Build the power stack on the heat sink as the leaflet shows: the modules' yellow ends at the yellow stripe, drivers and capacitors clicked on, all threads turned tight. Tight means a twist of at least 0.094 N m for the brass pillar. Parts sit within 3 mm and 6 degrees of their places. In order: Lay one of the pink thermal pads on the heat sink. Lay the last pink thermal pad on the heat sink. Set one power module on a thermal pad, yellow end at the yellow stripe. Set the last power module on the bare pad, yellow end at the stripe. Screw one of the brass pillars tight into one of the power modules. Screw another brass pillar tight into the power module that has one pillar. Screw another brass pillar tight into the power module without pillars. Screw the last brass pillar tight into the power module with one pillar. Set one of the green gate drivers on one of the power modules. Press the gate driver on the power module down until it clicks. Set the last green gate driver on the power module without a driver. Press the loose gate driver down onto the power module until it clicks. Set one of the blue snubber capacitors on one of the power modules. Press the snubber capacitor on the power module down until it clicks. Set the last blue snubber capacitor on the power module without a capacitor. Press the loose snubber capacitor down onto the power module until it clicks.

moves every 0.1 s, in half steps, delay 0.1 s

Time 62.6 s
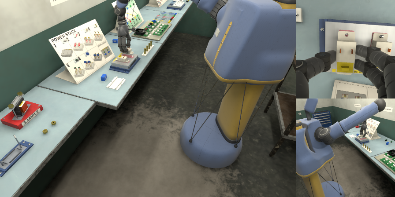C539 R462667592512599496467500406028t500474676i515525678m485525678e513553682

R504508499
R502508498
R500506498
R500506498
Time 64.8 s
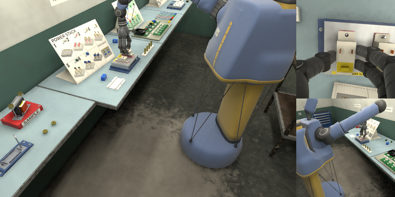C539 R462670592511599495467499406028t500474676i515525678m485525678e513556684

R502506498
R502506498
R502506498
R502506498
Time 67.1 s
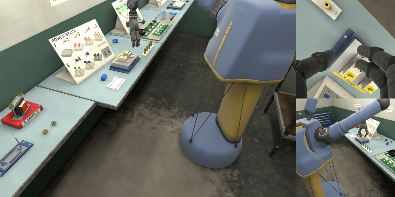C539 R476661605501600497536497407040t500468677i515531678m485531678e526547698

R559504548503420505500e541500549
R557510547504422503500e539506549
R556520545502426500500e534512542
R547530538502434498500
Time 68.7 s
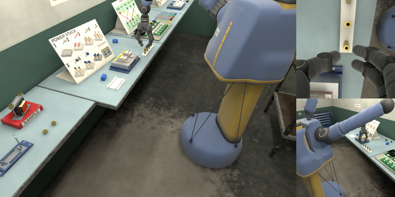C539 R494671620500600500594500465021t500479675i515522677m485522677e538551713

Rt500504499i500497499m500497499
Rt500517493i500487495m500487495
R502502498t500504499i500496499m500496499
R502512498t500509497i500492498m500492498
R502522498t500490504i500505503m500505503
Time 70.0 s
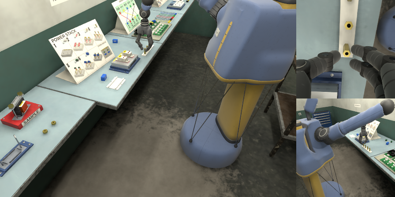C539 R494678620500600500594500466018t500479676i515519678m485519678e535554713

Rt500504500i500495500m500495500
hold
Rt500505500i500495500m500494500
Rt500504500i500495500m500494500
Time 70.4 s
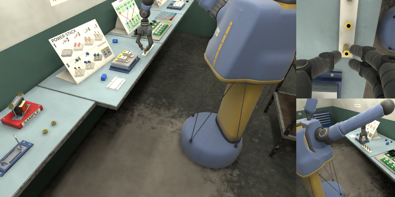C539 R494678620500600500594500466012t500482676i515516678m485516678e535554713

Rt500504500i500495500m500494500
Rt500499500i500499500m500494500
Rt500502499i500497498m500499499
Rt500506497i500494497m500498498
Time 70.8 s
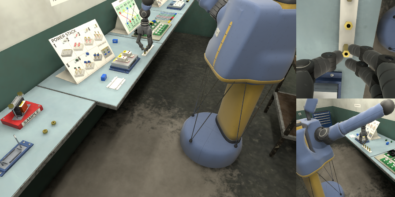C539 R494678620500600500594500466005t500484677i515514679m485509678e535554713

Rt500510496i500492497m500496497
Ri500492497
R502486498
R501466496i500491496m500498499
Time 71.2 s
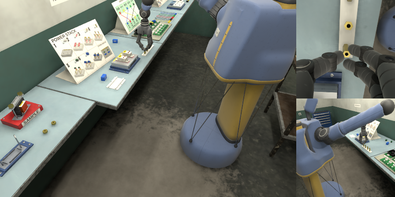C539 R494678620500600500594500466000t500487676i515514678m485505676e535554713

R492444489502482500500i500490496
R477430476502454502500m500499500e503460478
R463430462502430502500e493454465
R457442455500416502500e486458457
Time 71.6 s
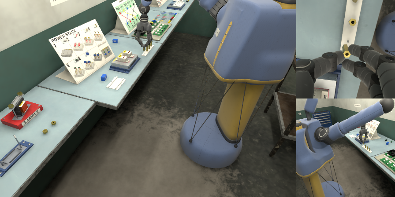C539 R491669618499600500598501480000t500487675i515514678m485504675e537548710

R455456452502410502500e481464452
R453466454501406504500e479468450
R453470454501404504500e479472450
R453472454502406502500e480474448
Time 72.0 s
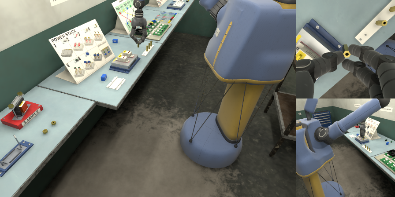C539 R482659609498600500590502543000t500487675i515514678m485504675e533539700

R455476452504406503500e478476446
R453478452503406505500e478476444
R453482452503406505500e480476444
R455486452504406503500e481478442
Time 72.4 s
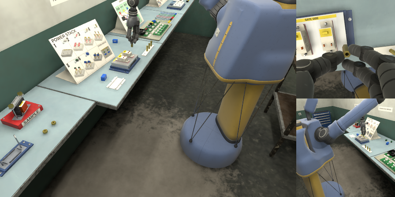C539 R471654599496600501543501590000t500487675i515514678m485504675e529533687

R455488452504406503500e481480442
R453488454505406505500e481482440
R453492452505404505500e482484436
R455498452506406503500e482486434
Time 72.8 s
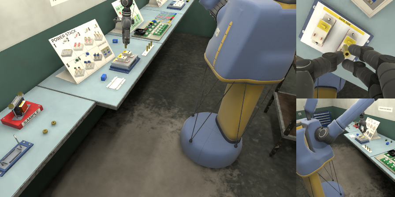C539 R462652591495600501485499599000t500487675i515514678m485504675e525528674

R455506454506408503500e470510449
R457516455506412503500e464526460
R467530466506430503500
R481536479504458503500
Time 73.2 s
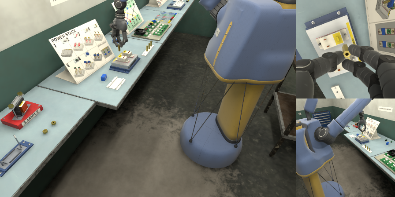C539 R451654581493600501422494562000t500487675i515514678m485504675e519528662

R494528489502480502500
R501512496
hold
hold
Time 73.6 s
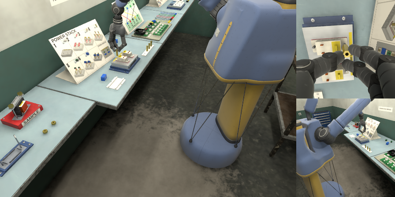C539 R448660578492600501411492545000t500487675i515514678m485504675e516530658

hold
R500502498500496500500
R500504498500490500500
R500506500500486498500
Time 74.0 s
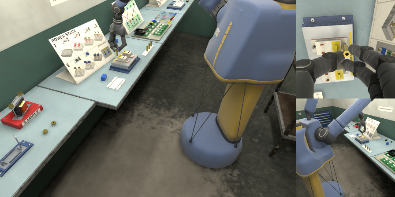C539 R448660578491600501411492544000t500487675i515514678m485504675e516530658

R502504502500486498500
R502506500500488500500
R502504500500488500500
hold
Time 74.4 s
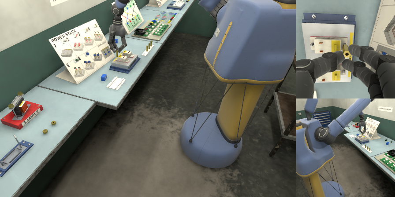C539 R447662578492600500407493535000t500487675i515514678m485504675e516531658

R500498498
hold
Rt500506498i500489496
hold
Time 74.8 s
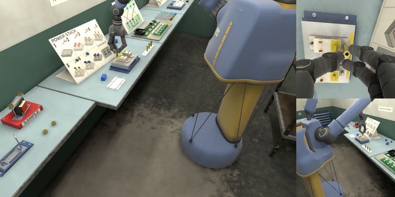C539 R447663578492600500406493532000t500487675i515514678m485504675e516531658

R503500496
R503504494
R503506496
R502506498
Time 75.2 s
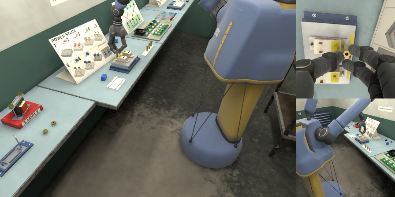C539 R447664578492600500406493532000t500487676i515514678m485504675e515531658

R502506498
R502506498
R502506498
R502504498
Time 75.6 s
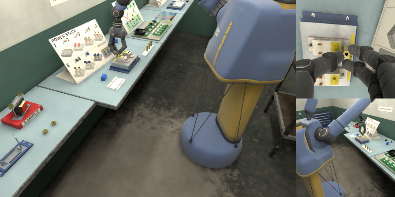C539 R447666578492600500406493532000t500487676i515513678m485504675e515533658

R500504498
R502496498
R502496498
hold
hold
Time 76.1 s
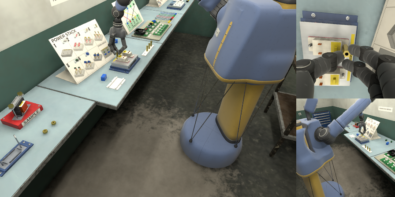C539 R447666578492600500406493532000t500487676i515513678m485504675e514533658

hold
hold
R503498496498528498500
R503500494494558497500
R503500494494584497500
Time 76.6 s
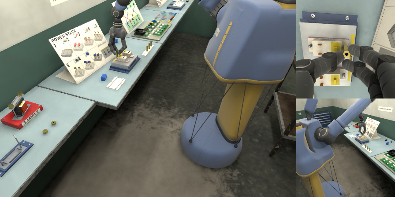C539 R447666578492600500406493534000t500487676i515513678m485504675e514533658

R503500494495598495500
R501500492497606495500e481536505
R502500490497608495500e481536503
R500500490499608496500e479538503
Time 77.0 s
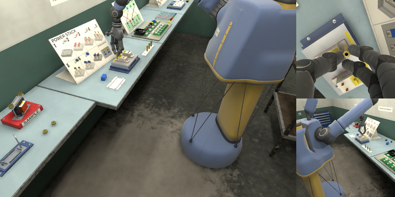C539 R448666577496600499443498582000t500487676i515513678m485504675e511540661

R499500492499608494500e479540503
R497500493499606496500e482538501
R497500493500606498500
R497498493500604500500
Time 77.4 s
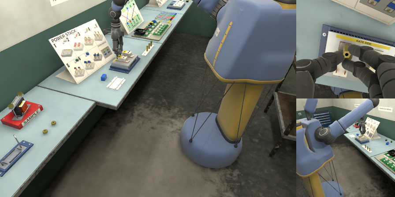C539 R448666576499600500526500597000t500487676i515513678m485504675e508547662

R495500493500604500500i500488496m500499500
R495500495500602500500e486530500
R494500497500602500500
R494498497500602500500
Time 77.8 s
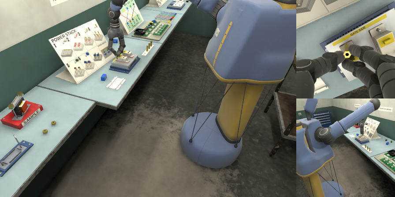C539 R447666575500600500584500554000t500487676i515514679m485503675e505553663

R494500499500604500500
R494500499502604500500e490528500
R494500501502604500500
R494500501500604500500
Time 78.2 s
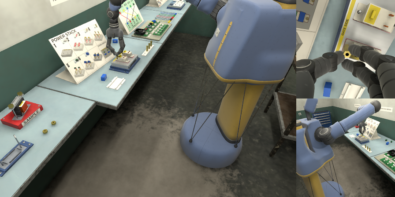C539 R446666575500600500599500483000t500487676i515514679m485503675e503559664

R495500503500602500500e493528509
R495500503500598502500
R498500502502594502500e498504500
R497500504502594500500e502492498
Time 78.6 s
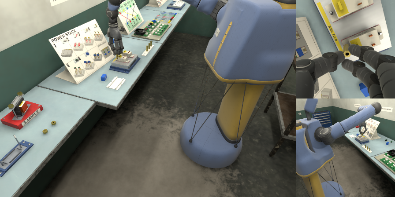C539 R445666576500600500562500422000t500487676i515514679m485503675e502563666

R497498504502598500500
R499500506500600500500e496520510
R501500506500598502500e501508508
R501498504500594502500e504490503
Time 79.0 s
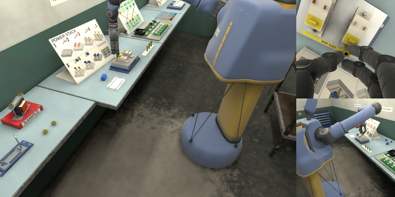C539 R445666577501600500498500400000t500487676i515513678m485503675e502563666

R503498505502594500500
R503500505502598500500e497516508
R503500505500600500500e499514508
R506498503500598500500e504492503
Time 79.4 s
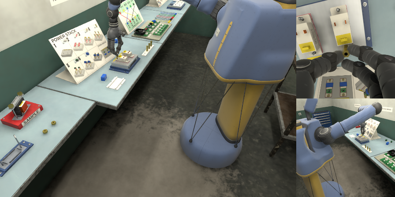C539 R445666578501600500435500424000t500486676i515512678m485503675e503563668

R506500501502594500500
R506500499502584500500e502496500
R506500499500570500500e507476495
R504500499500546502500e509470493
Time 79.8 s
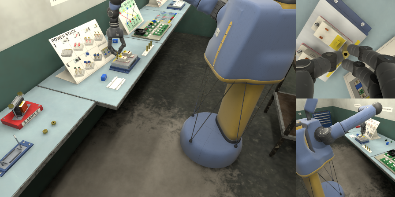C539 R446666578501600500402501480000t500485676i515512678m485503675e503562668

R504498499502522502500
hold
hold
R500498500500496500500t500506498i500493497e501494496
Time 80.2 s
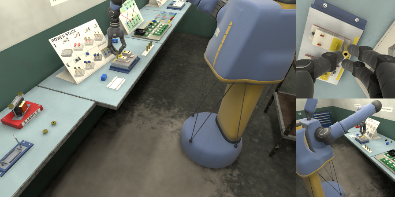C539 R446666578500600500400500501000t500485676i515512678m485503675e505558668

R500496500500494500500t500502499i500497499e503484492
R502494498500492500500t500499500i500501500m500501500e506476489
R502494498500488500500t500498500i500502500m500503500e506480491
R500494500500476500500t500497500i500503500m500504500
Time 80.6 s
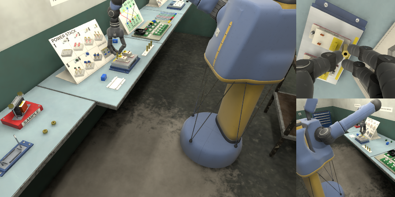C539 R446666578500600500400500498001t500484677i515513679m485503675e506554666

R498496500500460500500t500496500i500504500m500505501e498502498
R498498498500436500500t500495500i500505500m500511502
R498498498500414500500t500498500m500511502
R497496495500402500500m500509502
